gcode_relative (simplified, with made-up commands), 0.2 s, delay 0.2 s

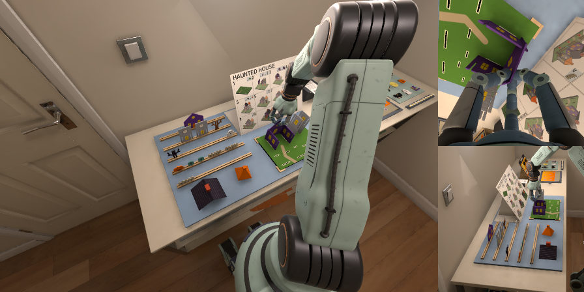R 400 -319 120, -1 -1 -100, 100 -1 -1, 0, tips 0 -8 146, 5 5 144, -5 5 144. Base. Camera 37 178 709, 51 -26 -82, -45 -89 0

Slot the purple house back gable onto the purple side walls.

G91 G1 X0.0 Y0.0 Z1.0 A0.0 B0.0 C0.0 S0.8
M100 (thumb) 0.0 -16.3 8.1
M100 (index) 18.2 11.1 12.1
M100 (middle) -18.1 12.0 12.1
